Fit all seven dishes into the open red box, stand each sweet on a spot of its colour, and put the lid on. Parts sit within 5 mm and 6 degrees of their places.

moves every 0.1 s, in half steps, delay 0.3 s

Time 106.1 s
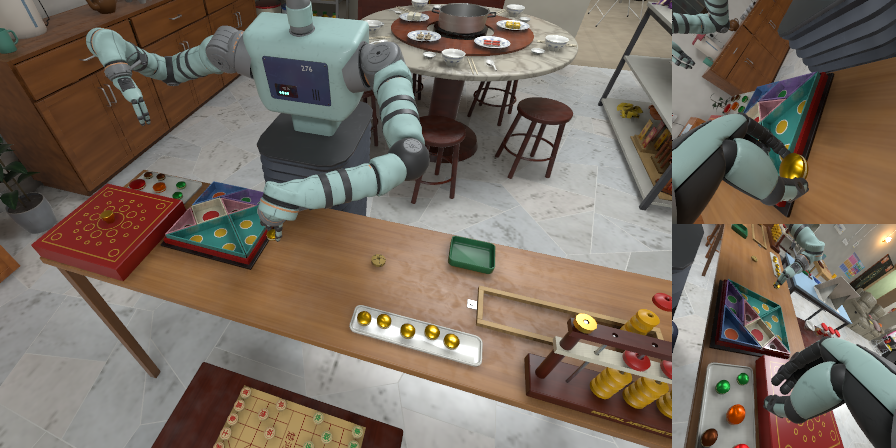C544 R365625486500600501554501416012t513527604i518552605m503552605e360621564 L459659407501600500557500418015t513480604i513441605m505463555e540611414

L465522525500528500500
L484520513498514500500
L497514506498504502500
L502508502
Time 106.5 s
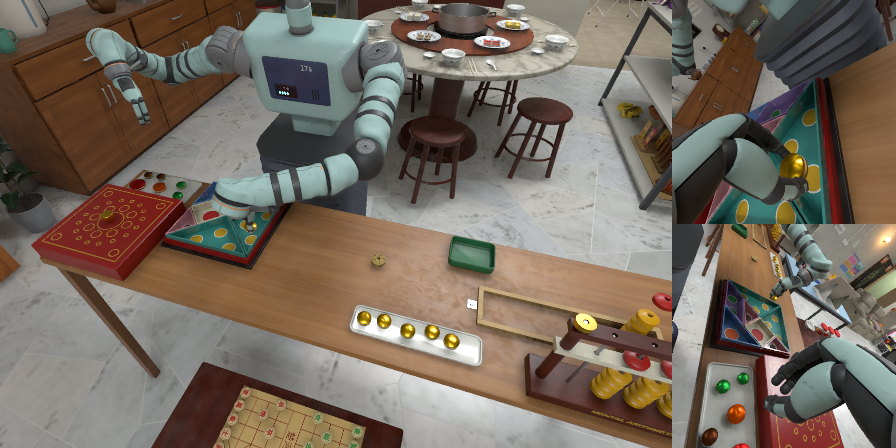C544 R364625487500600501554501416012t513527604i518552605m503552605e360621564 L445663416501600501524501403015t513480605i512441605m505463555e517612416

hold
hold
hold
hold
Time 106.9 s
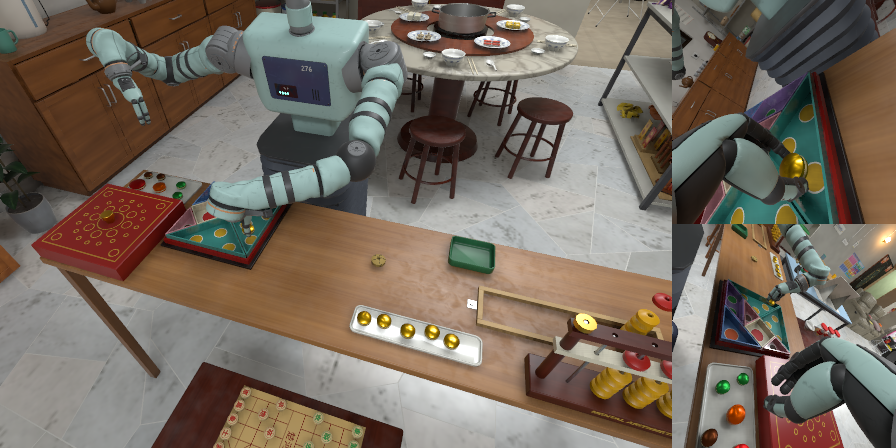C544 R365625486500600501554501416012t513527604i518552605m503552605e360621564 L443666417500600500520500402015t513480605i512441605m505463555e512614418

L504496501
L506498501
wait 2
L502496500
hold
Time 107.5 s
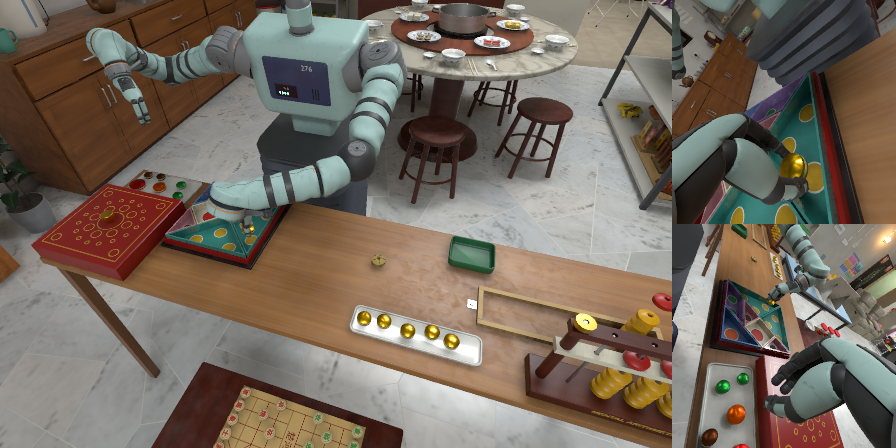C544 R365625487500600501554500416012t513527604i518552605m503552605e360621564 L443666417500600500520500402015t513480605i512441605m505463555e513614418

hold
L504500503
L504504503
L502512500
L502518500
L504522503
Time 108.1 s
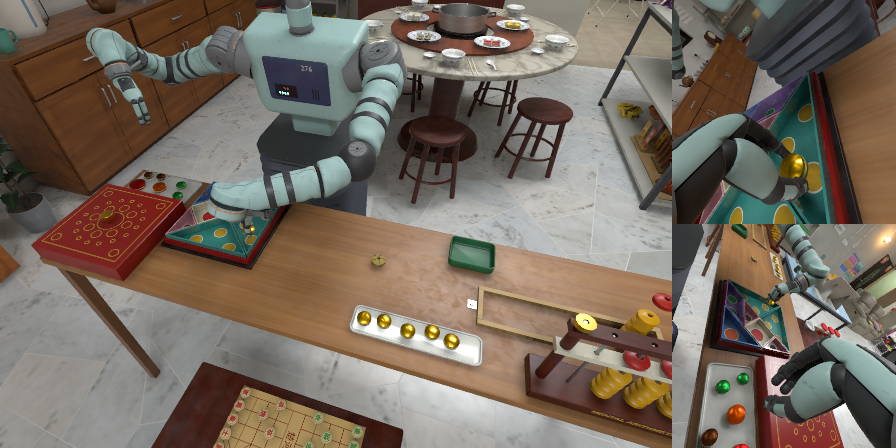C544 R365625487500600501554500416012t513527604i518552605m503552605e360621564 L443667417500600500520500402015t513480605i512441605m505463555e513614418

L504522503
L502516500
L502508500t500496499i501506499
Lt500499500i500502500
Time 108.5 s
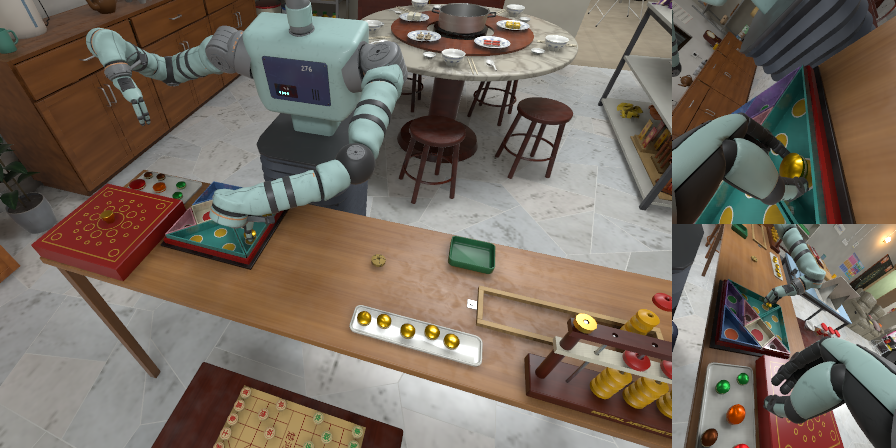C544 R365625486500600501554500416012t513527604i518552605m503552605e360621564 L443671417500600500520500402015t513480605i512441605m505463555e512617419

Lt500501500i500499500
Lt500501500i500498500
Lt500502500i500498500
Lt500502500i500498500
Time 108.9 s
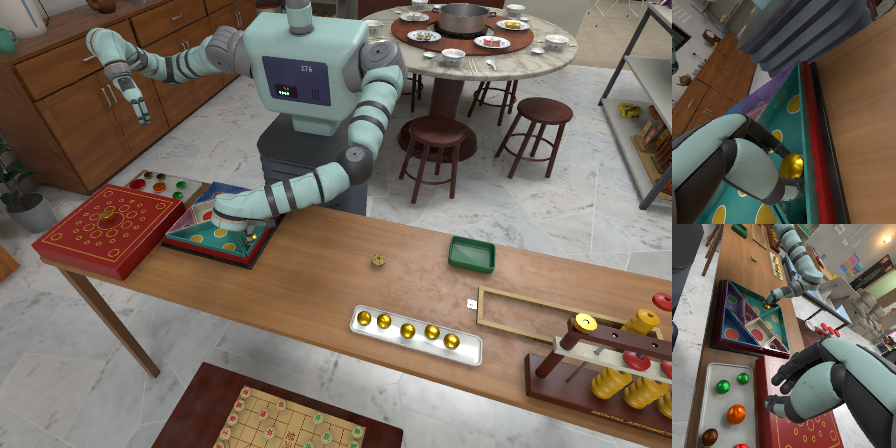C544 R365625486500600501554500416012t513527604i518552605m503552605e360621564 L443674417500600500520500402016t513481605i512440605m505463555e512618419

Lt500503500i500497500
Lt500503500i500498500m500500502
L502496502m500500504
L502488502m500500505
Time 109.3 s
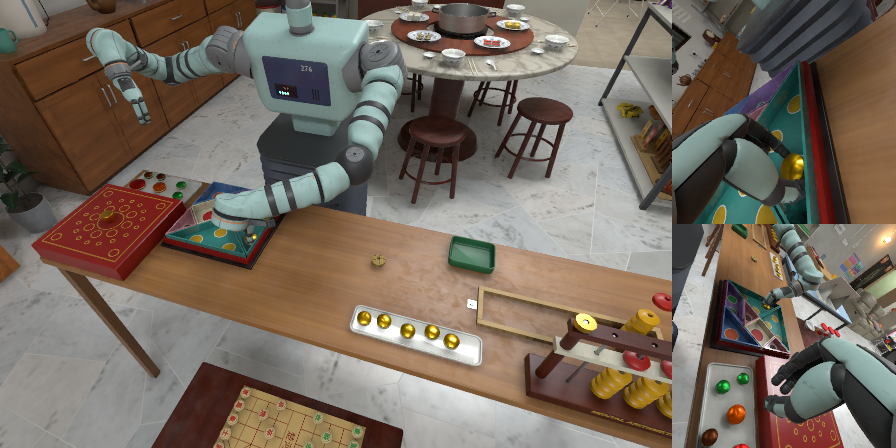C544 R365625486500600501554500416012t513527604i518552605m503552605e360621564 L443673417500600500520500402020t513483605i512437605m505463555e512618419

L502478502t500502500i500498500m500500504
L504462501500498500500t500503500i500497500m500500503
L509450497500496500500
L522446489500486500500
L536450480500476500500
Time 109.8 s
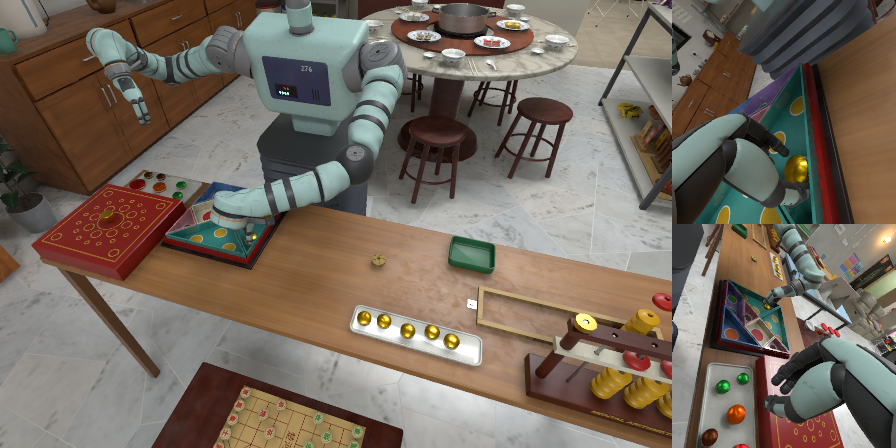C544 R365625486500600501554500416012t513527604i518552605m503552605e360621564 L443671417500600500520500402023t513486605i512436605m505463560e512617419

L554466468502462500500
L570480459502448500500e597490488
L581490453500440500500
L585496449500438500500
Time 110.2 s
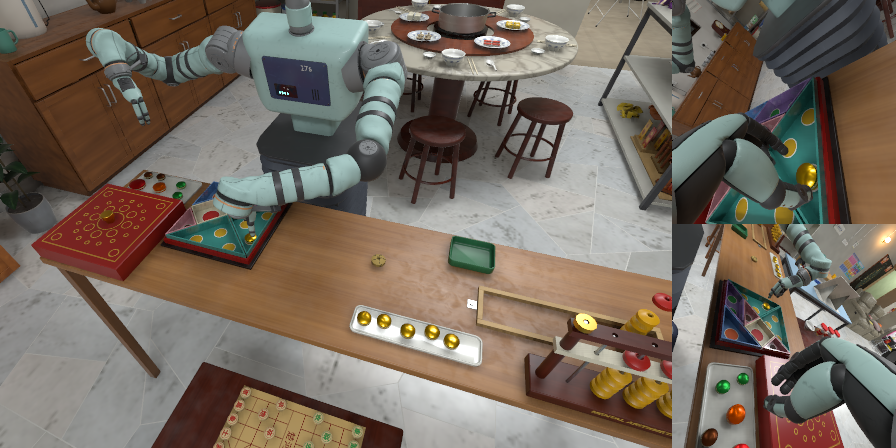C544 R365625487500600501554500416012t513527604i518552605m503552605e360621564 L447661414500600499530499405027t513488605i512434605m505463562e520612415

L586498447502436500500
L586498445500434500500
L586498447500434500500
L586498447500436500500
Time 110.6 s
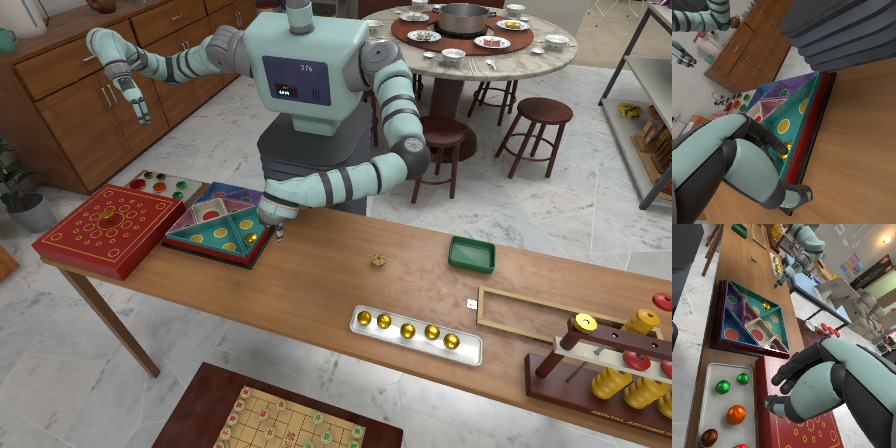C544 R365625486500600501554500416012t513527604i518552605m503552605e361621564 L464658404500600500568500426027t513488605i512434605m505463562e544611414

L586498447500436500500
L586498447500436500500
L586498447500436500500
L586498447500436500500e554468531
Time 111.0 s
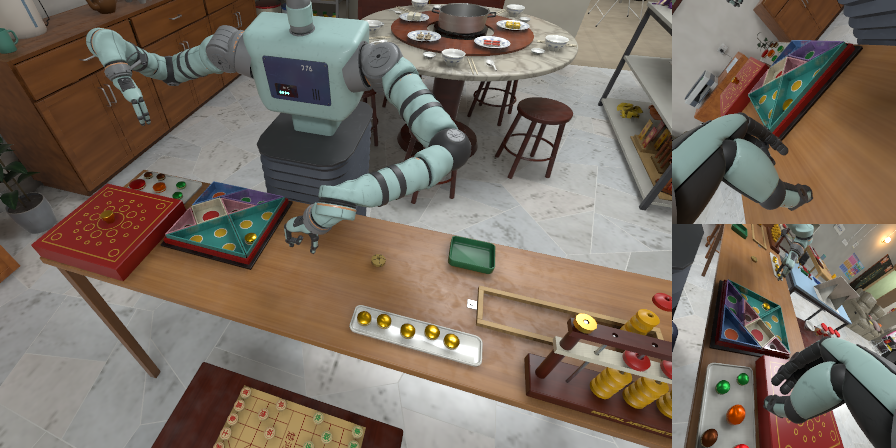C544 R365625486500600501554500416012t513527604i518552605m503552605e361621564 L480659394500600500593500463027t513488605i512434605m505463562e565608420

L586498447500434500500
L586498447498434500500
L585498449498436500500
L585496449500436500500
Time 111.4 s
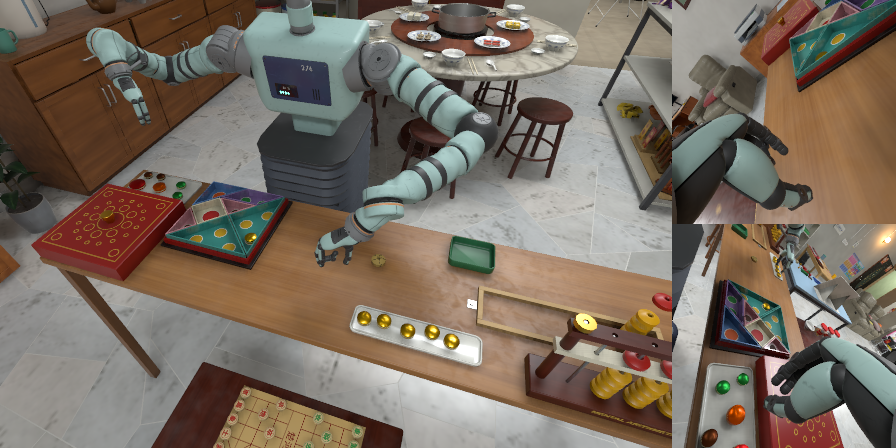C544 R365625486500600501554500416012t513527604i518552605m503552605e360621564 L502659380500600501598500518027t513488605i512434605m505463562e580603428

L586498447500434498500
L584498447498434498500
L584496447498434498500
L584496447500436500500
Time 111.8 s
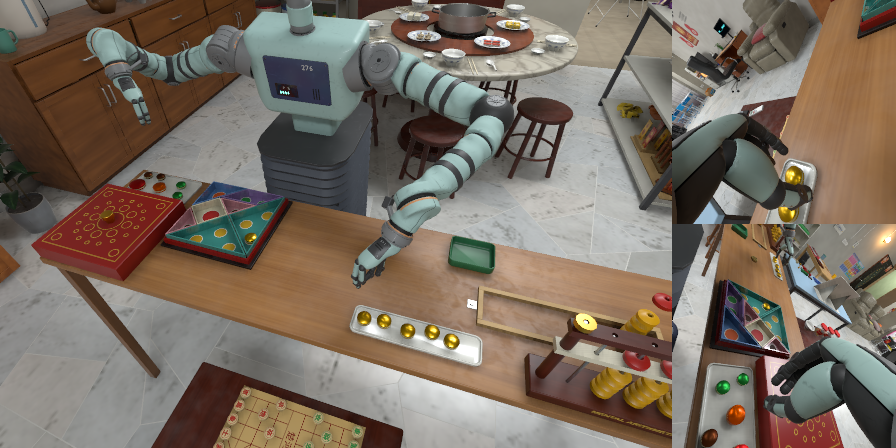C544 R365625486500600501554500416012t513527604i518552605m503552605e360621564 L520659368499600501578500563027t513488605i512434605m505463562e587596434

L586498447500436500500
L583500449498434498500
L577504452498438498500
L568512459500446498500
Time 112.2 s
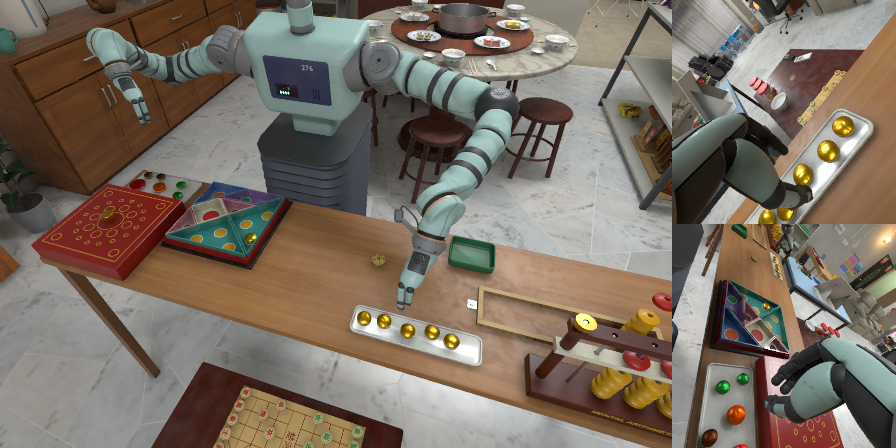C544 R365625486500600501554501416012t513527604i518552605m503552605e360621564 L539658356499600501538500592027t513488605i512434605m505463562e589594436

L552518468500460498500
L534522479498474498500
L516520490498486498500
L504516499
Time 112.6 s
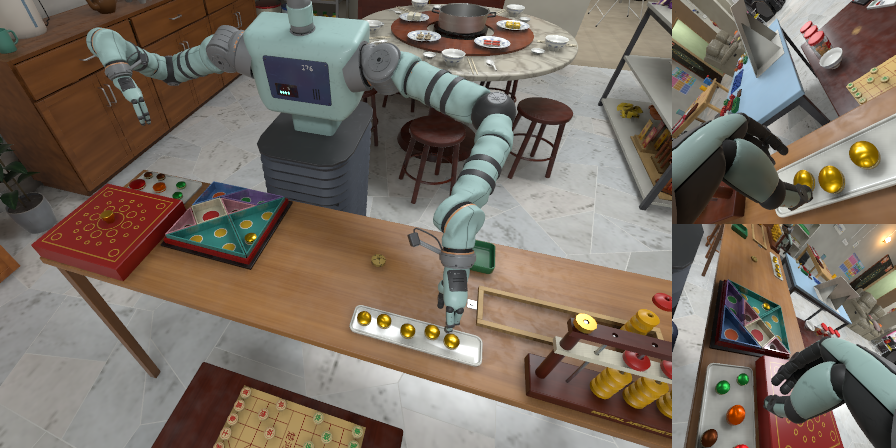C544 R365625486500600501554501416012t513527604i518552605m503552605e360621564 L556660346499600501493499600027t513488605i512434605m505463562e587596434

L502508500
L500500502500500500500
hold
hold
